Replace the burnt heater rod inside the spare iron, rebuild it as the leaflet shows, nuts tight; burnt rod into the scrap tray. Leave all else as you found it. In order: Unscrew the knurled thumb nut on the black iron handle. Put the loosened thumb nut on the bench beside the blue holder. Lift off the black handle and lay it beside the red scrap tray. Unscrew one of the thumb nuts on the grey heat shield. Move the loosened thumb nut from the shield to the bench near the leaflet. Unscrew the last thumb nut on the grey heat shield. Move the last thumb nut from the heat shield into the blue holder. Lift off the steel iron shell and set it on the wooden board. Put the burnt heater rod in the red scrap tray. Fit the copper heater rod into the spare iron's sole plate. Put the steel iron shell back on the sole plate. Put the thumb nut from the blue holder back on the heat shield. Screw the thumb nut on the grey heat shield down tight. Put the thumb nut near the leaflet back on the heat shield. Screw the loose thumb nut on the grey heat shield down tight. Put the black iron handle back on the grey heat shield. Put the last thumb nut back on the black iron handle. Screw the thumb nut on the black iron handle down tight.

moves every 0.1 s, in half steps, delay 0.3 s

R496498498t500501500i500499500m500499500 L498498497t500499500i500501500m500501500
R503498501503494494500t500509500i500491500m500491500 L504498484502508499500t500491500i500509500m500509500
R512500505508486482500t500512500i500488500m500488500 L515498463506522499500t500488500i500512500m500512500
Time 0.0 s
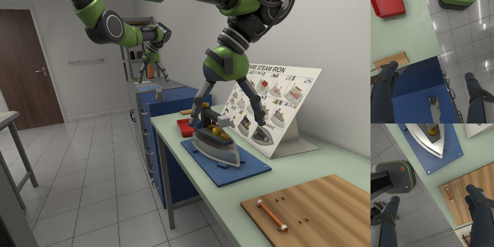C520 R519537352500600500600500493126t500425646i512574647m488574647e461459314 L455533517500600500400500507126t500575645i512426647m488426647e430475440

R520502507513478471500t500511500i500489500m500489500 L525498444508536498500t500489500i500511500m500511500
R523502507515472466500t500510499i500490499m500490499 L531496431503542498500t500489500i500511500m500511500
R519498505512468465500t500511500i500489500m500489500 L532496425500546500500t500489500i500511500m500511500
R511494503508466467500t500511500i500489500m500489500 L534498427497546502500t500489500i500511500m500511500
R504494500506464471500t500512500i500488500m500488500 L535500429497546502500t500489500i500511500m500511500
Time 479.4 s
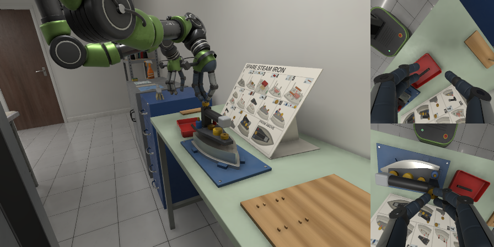C520 R514539419500600500439499579004t500489646i512509646m488509647e459480359 L488542480500600500553499585049t500534645i512467646m488467646e402494423

R499500498500398500500
R498498497500368500500
R499498494500358500500
R499498494502356499500
R500498496503356498500
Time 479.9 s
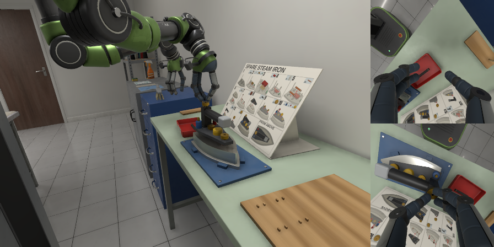C520 R514539420499600500420499560003t500489646i512509646m488510647e456482355 L488542480500600500553500585049t500534645i512467646m488467646e402494423

R501498497503354498500
R502500499503372498500
R502508499503414498500
R502514499503474498500
R499512498502542499500
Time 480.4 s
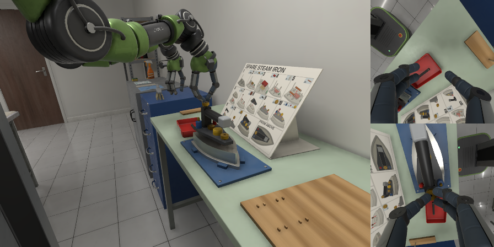C520 R514539419498600499407498463003t500489646i512509646m488510647e450489341 L488542480500600500553499585049t500534645i512467646m488467646e402494423

R498510497500596500500
R498510497500628500500
R498510497500642500500
R498510497500646500500t500499501
R499510498499648498500t500498501
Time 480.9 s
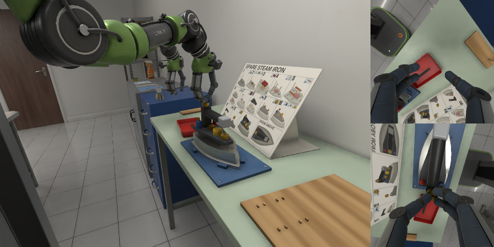C520 R514540419500600500413500451003t500490645i512509646m488510646e450489340 L487542480501600500553499585049t500534645i512467646m488467646e402494423

R501510497497650499500
R501506497497636499500
R502498496497594499500t500497502
R502492496497536499500m500499501
R501490495497464499500
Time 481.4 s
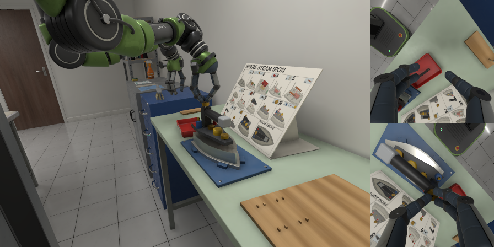C520 R514540419499600501412499548002t500491645i512510646m488510646e455483353 L487542480501600500553499585049t500534645i512467646m488467646e403494423

R499492494500408500500t500497501m500499500
R496494493500374500500t500499500
R497496495502360499500t500501499m500500499
R498496497501356497500
R501498497502356496500
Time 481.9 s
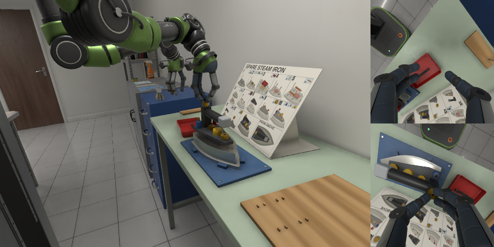C520 R514539420499600500421499561005t500488646i512510646m488509647e456482355 L488542480500600500553500585049t500534645i512467646m488467646e402494423

R502498496503356498500
R503502498503368498500
R503508498503410498500
R502514499503466498500
R496512498502536499500
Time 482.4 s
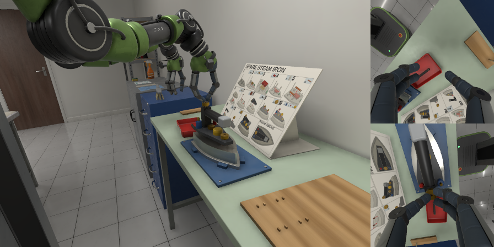C520 R514539419499600499410498456004t500489645i512510646m488509646e450489340 L488542480500600500553500585049t500534645i512467646m488467646e402494423

R495510496500590500500
R495510496500626500500
R498510497500642500500t500500501
R498510497500648500500t500501500i500499500
R500510496498648501500t500505498i500495498m500496498
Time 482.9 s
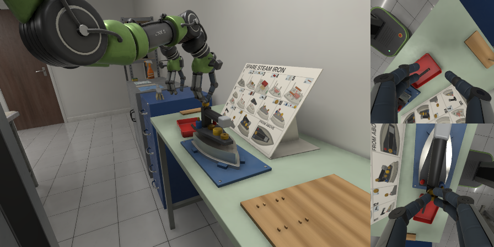C520 R514540419500600500414500449003t500489645i512510646m488509646e450489340 L487542480501600500553499585049t500534645i512467646m488467646e402494423

R498508497498650501500t500503499i500496499m500496499
R500506496497638499500t500504499i500495498
R500496496497598499500t500503499
R501490497497544499500t500504498i500494497m500498499
R501488497497472499500
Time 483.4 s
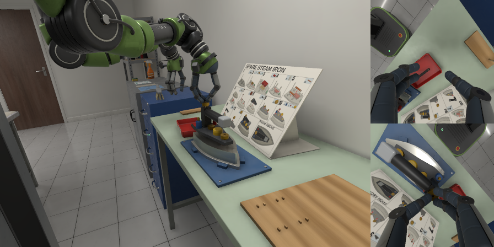C520 R514540419499600501411499546000t500491644i512511647m488507645e455484352 L488542480500600500553499585049t500534645i512467646m488467646e403494423

R501488497499414498500t500495503i500500501m500504502
R499494494500376500500i500502501
R497496495500360500500
R500498496501356497500
R501498497502354496500m500501500
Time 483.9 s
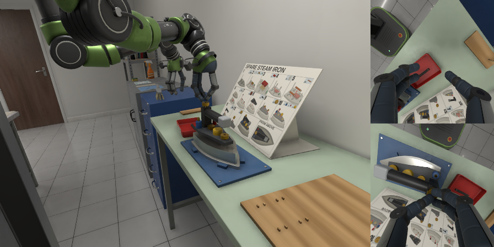C520 R514539420499600500422499563000t500494643i512507645m488506645e456482356 L488542480500600500553500585049t500534645i512467646m488467646e402494423

R501498497503354498500
R501500497503366498500
R503506498503406498500
R502514499503460498500
R499514498502530499500
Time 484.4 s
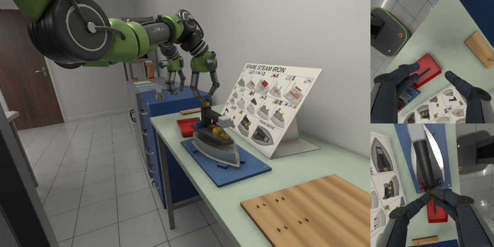C520 R514539419499600499406498467003t500489646i512510646m488510647e450489342 L488542480500600500553499585049t500534645i512467646m488467646e402494423

R498510497500586500500
R497510495498624501500
R498510497498640501500
R498510497500646500500
R498510497499648498500
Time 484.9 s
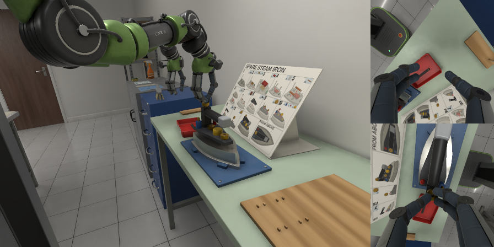C520 R514540419500600500415500448003t500490645i512510646m488510647e450489339 L487542480501600500553499585049t500534645i512467646m488467646e402494423

R498510497497650499500t500498501
R500508496497642499500m500499500
R500500496497604499500
R500492496
R501490495497524499500t500497501
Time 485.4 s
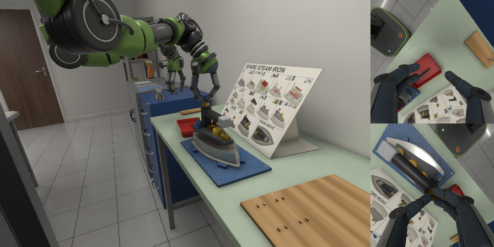C520 R514540419499600501410499544002t500490645i512510646m488510647e454484352 L488542480501600500553499585049t500534645i512467646m488467646e403494423

Rt500497501
Rt500499500
Rt500501500
hold
hold
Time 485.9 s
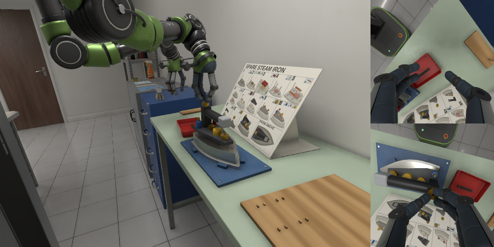C520 R514539419500600500438500579004t500488646i512510646m488509647e459480359 L488542480500600500553500585049t500534645i512467646m488467646e402494423

R500500500500454500500
R499500498500408500500
R497500495500370500500
R497498495502358499500
R497496495502356499500
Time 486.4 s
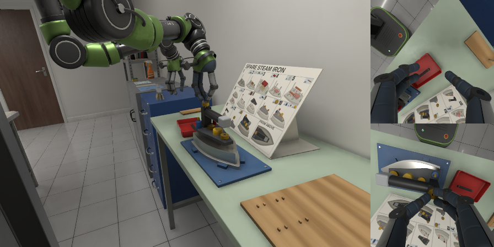C520 R514539419500600500435500576003t500489646i512510646m488509646e458480358 L488542480500600500553500585049t500534645i512467646m488467646e402494423

R500498496502356499500
R501498497503354498500
R502500499503362498500
R503506501505400497500
R502512499503454498500
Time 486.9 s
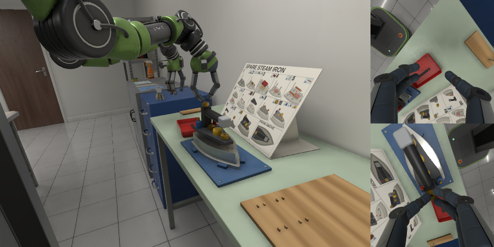C520 R514539419498600499402498479003t500489646i512510646m488509646e450489342 L487542480501600500553499585049t500534645i512467646m488467646e402494423

R499514498502524499500
R498510497500582500500
R495510496500620500500
R498510497500638500500m500501500
R498510497500646500500
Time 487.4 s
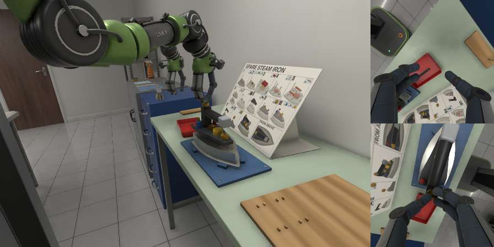C520 R514540419500600500423500436002t500490645i512510646m488509646e450490338 L488542480500600500553499585049t500534645i512467646m488467646e402494423

R498510497500650500500
R498510497497650499500
R498508497497644499500
R500500496496606500500t500498502i500500501
R500492496497556499500t500497502
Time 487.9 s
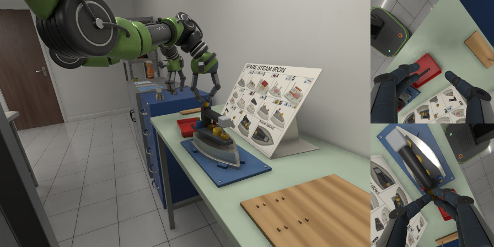C520 R514540419499600501403499522002t500490645i512510646m488510646e453486349 L488542480500600500553499585049t500534645i512467646m488467646e403494423

R500490496498484501500m500500501
R500492496500424500500
R497494495500382500500t500499500m500499500
R497496495501362497500t500501499
R497496495501356497500
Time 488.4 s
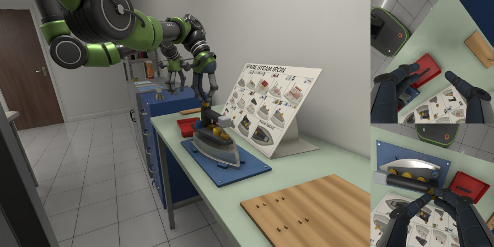C520 R514540419500600500433500574004t500489646i512510647m488510647e458480358 L488542480500600500553500585049t500534645i512467646m488467646e402494423

R500498496501354497500
R501498497502354499500
R503500498503360498500
R503504498503398498500
R502512499503448498500
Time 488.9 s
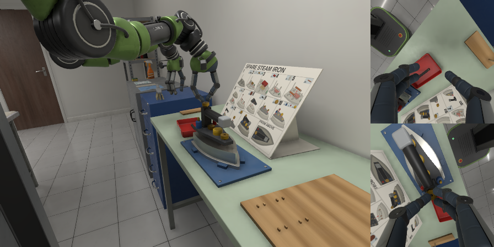C520 R514539419499600499400499491003t500489645i512510647m488510647e451488345 L487542480501600500553499585049t500534645i512467646m488467646e402494423

R499514498502518499500
R496510498503576501500
R496510498501618502500
R499510498500638500500
R499510498497646499500
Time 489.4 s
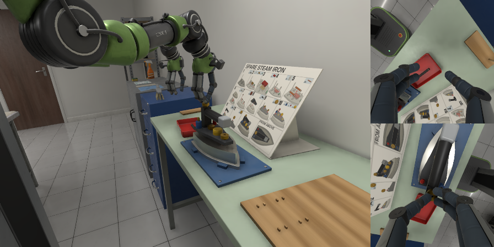C520 R514540419500600499423500436003t500490645i512510647m488510647e450490338 L488542480500600500553499585049t500534645i512467646m488467646e402494423

R499510498497648499500t500499501
R501508497499648498500
R501508497499646498500
R502500496497612499500t500498502
R502492496497564499500i500500499
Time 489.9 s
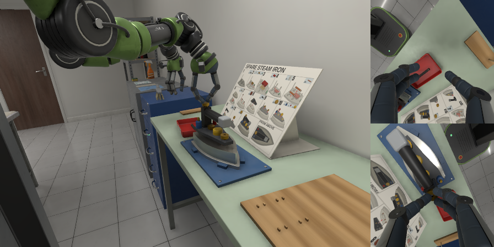C520 R514540419499600500402499521003t500490645i512510647m488510646e453486349 L487542480501600500553499585049t500534645i512467646m488467646e403494423

R502490496497492499500t500497502
R501492497499428498500i500499499
R497494495500384500500t500499500
R496496493500364500500t500501499
R497496495501356497500
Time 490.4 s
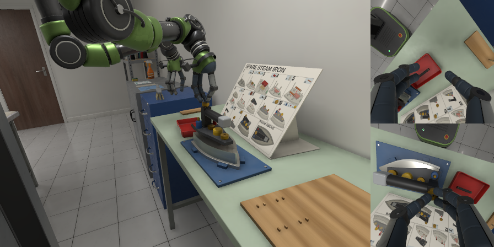C520 R514540419499600500434499575003t500489646i512510647m488510647e458480358 L488542480500600500553500585049t500534645i512467646m488467646e403494423

R500498496501354497500
R501498497503354498500
R503498498503358498500
R503504498503394498500
R502512499
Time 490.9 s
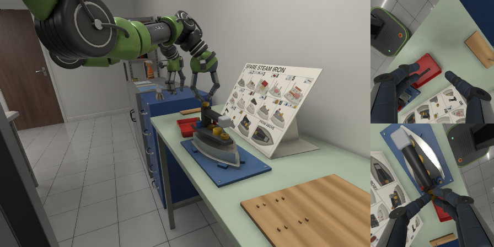C520 R513539419499600499400499493003t500489646i512510646m488509647e451488345 L487542480501600500553499585049t500534645i512467646m488467646e402494423

R499514498502510499500
R498510497502570499500
R496510498500614500500
R498510497500636500500
R499510498500646500500m500501500
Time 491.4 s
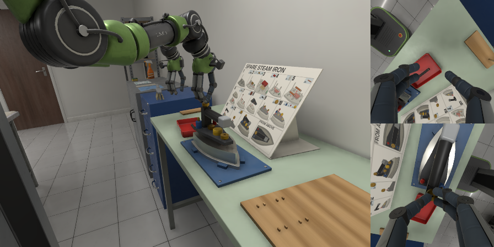C520 R514540419500600500424500435002t500490645i512510646m488509647e450490338 L488542480500600500553499585049t500534645i512467646m488467646e402494423

R499510498500650500500t500499501
R501508497497650499500t500498501
R501508497497648499500
R500502496497616499500t500497502i500500501
R500492496497570499500m500500501
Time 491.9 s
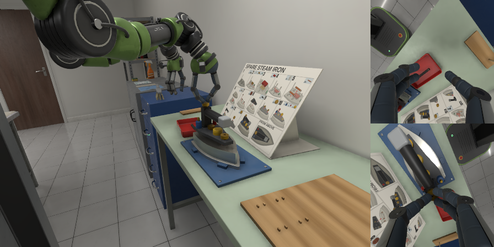C520 R514540419499600501402499518002t500491645i512510646m488510646e452486348 L487542480501600500553499585049t500534645i512467646m488467646e403494423

R500490496497532499500
Rt500496501
Rt500499501m500499500
Rt500501499
R498496497
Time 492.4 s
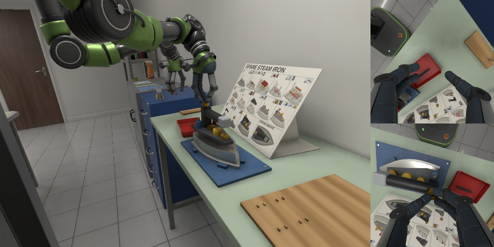C520 R514540419500600500437500578004t500489646i512509647m488510647e458480359 L488542480500600500553500585049t500534645i512467646m488467646e403494423

hold
R501498497500486500500
R501500497500444500500
R498500497500402500500
R497500495500372500500
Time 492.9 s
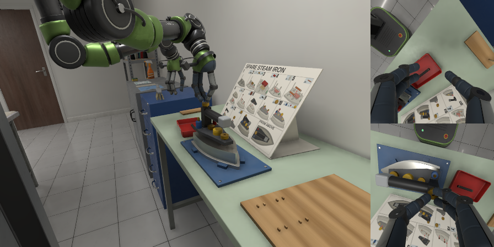C520 R514539419500600500439500579003t500489645i512510647m488509647e459479359 L487542480500600500553499585049t500534645i512467646m488467646e402494423

R497498495502360499500
R498498497502356499500
R501498497502354499500
R501498497503354498500
R502500499503368498500
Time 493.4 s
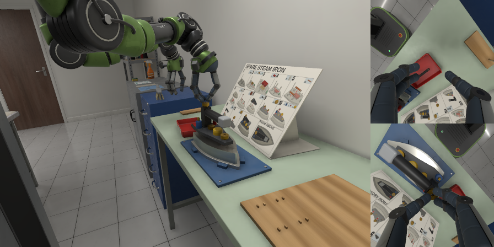C520 R514539419499600499404499527003t500489645i512510647m488509647e453485350 L488542480501600500553499585049t500534645i512467646m488467646e402494423

R502508499505410497500
R502514499503466498500
R498514497502536499500
R498510497501590502500
R498510497500626500500
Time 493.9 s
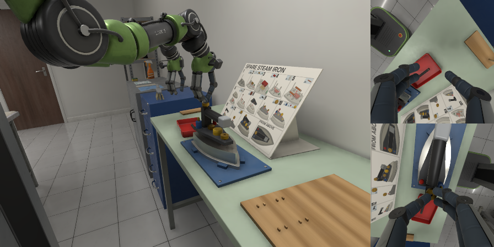C520 R514540419500600499423499437003t500489645i512510647m488509647e450490339 L488542480500600500553500585049t500534645i512467646m488467646e402494423

R499510498500642500500
R501510497499648498500t500500501
R501510497499650498500
R501510497497650499500
R502506496497638499500i500500499
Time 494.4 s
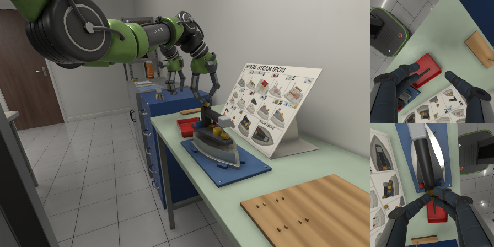C520 R514540419499600500401499485003t500489645i512510647m488509647e451488344 L487542480501600500553499585049t500534645i512467646m488467646e403494423

R502498496497598499500
R501492495497544499500m500499500
R501492495497472499500t500498501
R500492496499412498500t500498501
R497494495500374500500t500499500
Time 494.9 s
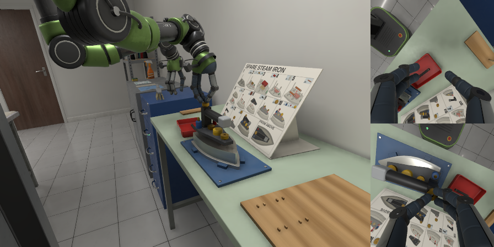C520 R514540419499600501432499573003t500491645i512510647m488510647e458480358 L487542480501600500553499585049t500534645i512467646m488467646e403494423

R494496494502360499500
R497496495502356499500t500501499
R501498497501356497500
R503498498502354496500
R503500498503366498500
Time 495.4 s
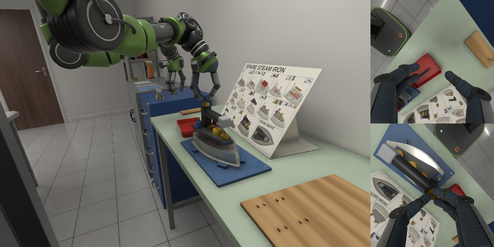C520 R514539419498600500404498528004t500489646i512510646m488510647e453485350 L488542480501600500553499585049t500534645i512467646m488467646e402494423

R503506498503406498500
R502512499503460498500
R498514497502530499500
R496510498502586499500
R496510498500622500500
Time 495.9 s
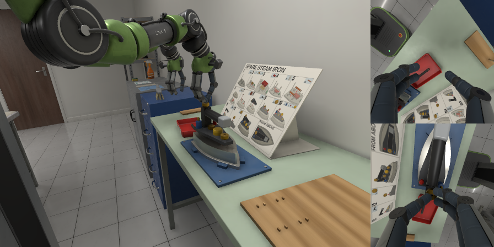C520 R514540419499600499422499438003t500490645i512510646m488510647e450490339 L488542480500600500553500585049t500534645i512467646m488467646e402494423

R499510498500640500500t500499501 L500500500
R499510498500646500500
R499508498499650498500
R501508497497650499500
R501508497497642499500
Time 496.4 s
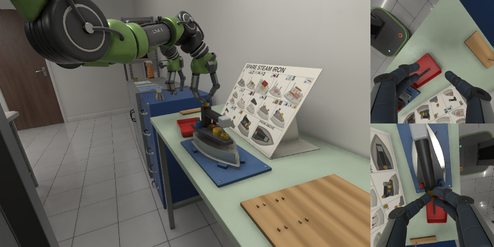C520 R514540419499600500401499483003t500490645i512510646m488509646e451488343 L487542480501600500553499585049t500534645i512467646m488467646e403494423

R502500496497602499500
R502492496497550499500
R502490496497478499500t500497502
R500492496499418498500
R497494495500378500500t500499500
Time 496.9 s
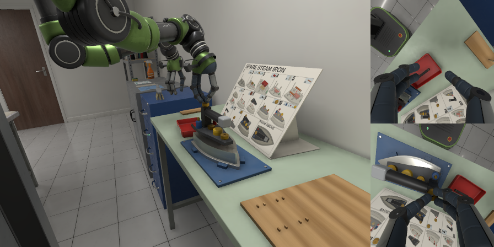C520 R514540419499600501431499572002t500491645i512510646m488510647e458480357 L487542480501600500553499585049t500534645i512467646m488467646e403494423

R496496493502362499500t500501499
R497496495501356497500
R500498496501354497500
R501498497502354499500
R503500498503362498500
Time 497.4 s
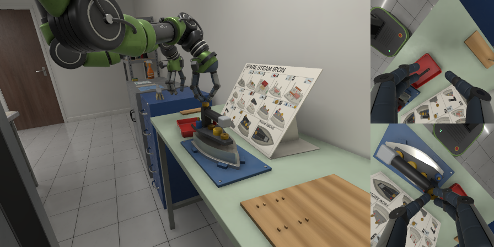C520 R514539419498600500405498530004t500488646i512510646m488509647e453485350 L488542480501600500553499585049t500534645i512467646m488467646e402494423

R504506500505402497500
R502512499505454497500
R499514498502524499500
R496510498501580502500
R496510498498620501500
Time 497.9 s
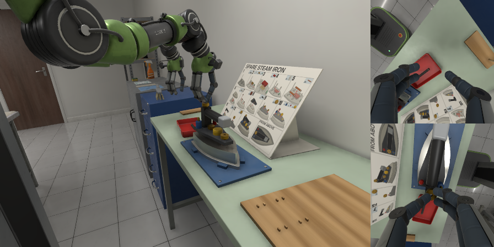C520 R514540419499600499421499438004t500489646i512510646m488509647e450490339 L488542480500600500553500585049t500534645i512467646m488467646e402494423

R496510498500640500500
R499510498499646498500
R499510498499648498500
R501508497497650499500
R501508497497644499500t500499501
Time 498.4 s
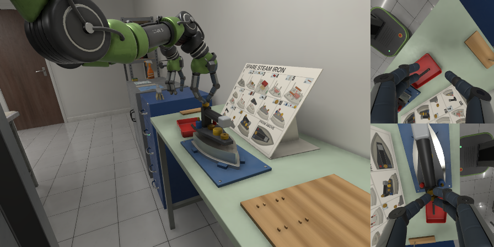C520 R514540419499600500402499481003t500489645i512510646m488509647e451488343 L487542480501600500553499585049t500534645i512467646m488467646e402494423

R501500497497608499500
R502492496497562499500
R501490495
Rt500498501
Rt500499500
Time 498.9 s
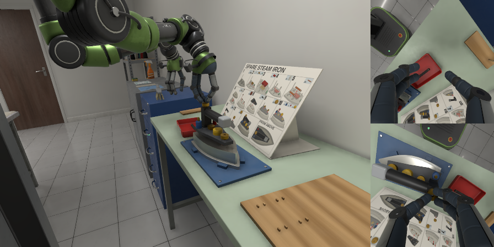C520 R514540419500600501430499571003t500490645i512510646m488510646e458480357 L487542480501600500553499585049t500534645i512467646m488467646e403494423

Rt500501500
Rt500501500
hold
R500500500500480500500
R500500500500436500500
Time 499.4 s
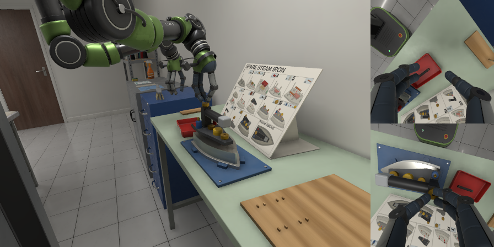C520 R514539419500600500439500579004t500489646i512510646m488509647e459479359 L488542480500600500553499585049t500534645i512467646m488467646e402494423

R498500497500394500500
R497498495502368499500
R497496495502358499500
R500496496502356499500
R501498497502354499500
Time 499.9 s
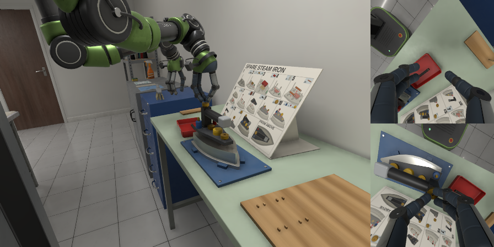C520 R514540420499600500419499559003t500489646i512510646m488509647e456482355 L488542480500600500553500585049t500534645i512467646m488467646e402494423

R501500497503354498500
R502502499505376497500
R502510499505420497500
R502514499503482498500
R498512497502548499500
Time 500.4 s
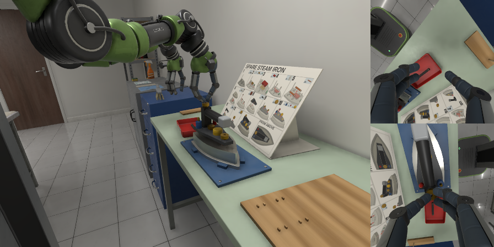C520 R514540419498600498408498461003t500490646i512510646m488509647e450489341 L488542480500600500553499585049t500534645i512467646m488467646e402494423

R495510496501598502500
R498510497498630501500t500499500
R498510497498644501500t500499500
R499510498497648499500
R499508498499648498500t500498501
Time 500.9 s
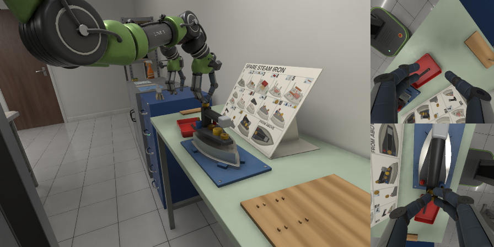C520 R514540419500600500412500452002t500490645i512510646m488509647e450489340 L487542480501600500553499585049t500534645i512467646m488467646e402494423

R501508497499648498500
R502504496497632499500
R501496495497590499500
R501490495497530499500
R501490495499458498500
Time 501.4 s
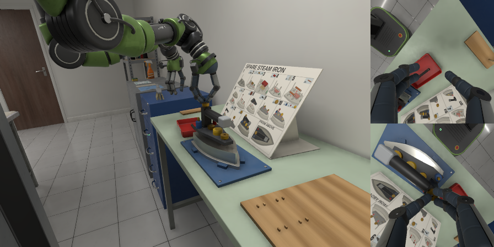C520 R514540419499600501413499549002t500490645i512510646m488509646e455483353 L487542480501600500553499585049t500534645i512467646m488467646e403494423

R500492496500404500500
R497494495500372500500
R495496496501358497500t500501500
R498498497501354497500
R501498497501354497500
